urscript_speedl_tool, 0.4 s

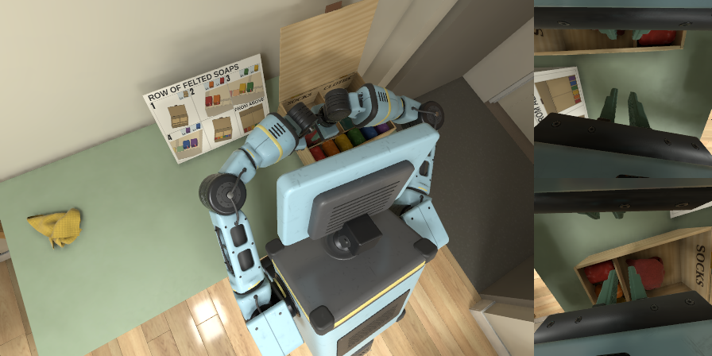R 259 881 450, -9 100 2, -42 -6 91, 20. L 172 879 411, 3 100 9, 21 9 -97, 20. Base. Camera 1868, 10 95 30, 99 -10 0

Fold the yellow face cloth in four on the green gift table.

speedl(in_tool([0.000, 0.000, 0.000, 0.00, 0.00, 0.00]), a=5) # right
rq_move(208) # right
speedl(in_tool([0.000, 0.000, 0.000, 0.00, 0.00, 0.00]), a=5) # left
rq_move(209) # left
set_base([-0.019, 0.109, 0.000])
